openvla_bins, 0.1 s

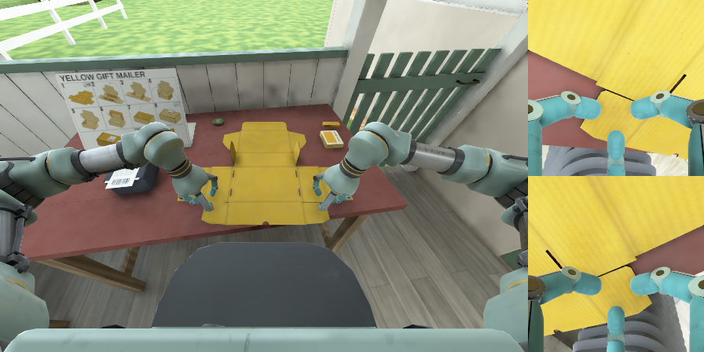R 188 79 575, -22 63 74, 48 73 -48, 32, tips 0 -24 133, 21 12 133, -21 12 133. L -178 80 573, 22 63 74, 47 -74 49, 33, tips 0 24 133, 21 -13 133, -21 -12 132. Base. Head 0 49. Camera 513, 0 -66 -75

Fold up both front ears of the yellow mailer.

128 128 128 128 128 127 58 128 128 128 128 128 128 128 128 128 128 128 128 128 128 128 58 128 128 128 128 128 128 128 128 128 128 128 128 128 128
